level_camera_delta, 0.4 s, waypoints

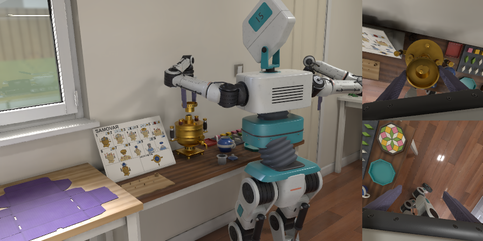R 701 432 1866, 0 100 0, 80 0 -61, 128. L 34 408 1946, 1 100 -1, 55 0 84, 95. Base. Camera 730, -1 25 97, 100 4 0

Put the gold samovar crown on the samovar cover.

R500500500 L492517517501500501490 B500500500
